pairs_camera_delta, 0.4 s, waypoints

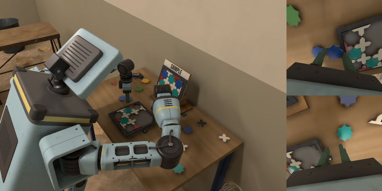R 86 148 1169, 0 79 61, 49 53 -69, 30. L -92 13 1347, 0 80 61, 6 60 -79, 52. Base. Camera 878, 0 -80 -60

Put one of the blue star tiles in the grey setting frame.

R: position x=+105 y=+58 z=-68 rotation rx=-0.2 ry=+13.1 rz=+9.8 | L: position x=+14 y=+88 z=-116 rotation rx=-0.2 ry=-3.7 rz=-2.8 grip=-5 | base forward=+0 left=+0 turn_left=+0.0
